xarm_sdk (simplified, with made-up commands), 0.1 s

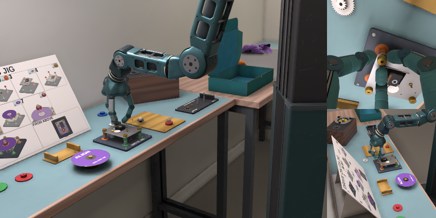R 442 -222 54, -1 0 -100, -74 68 1, 20, tips 0 -19 152, 16 9 152, -16 9 152. Base. Camera 177 1090 543, 8 -94 -32, -100 -7 -3
arm.set_servo_cartesian([441.7, -222.2, 53.6, 179.4, -0.2, -132.5])
arm.set_gripper_position(117)
arm.move_thumb(0.0, -18.7, 152.3)
arm.move_index(15.7, 9.0, 152.2)
arm.move_middle(-16.2, 9.4, 152.2)
base.move(0.0, 0.0, 0.0)

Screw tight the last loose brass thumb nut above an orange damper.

arm.set_servo_cartesian([441.8, -222.7, 52.9, 179.7, -0.3, -130.7])
arm.set_gripper_position(119)
arm.move_thumb(0.0, -18.3, 152.1)
arm.move_index(15.8, 9.0, 152.2)
arm.move_middle(-16.6, 9.0, 152.1)
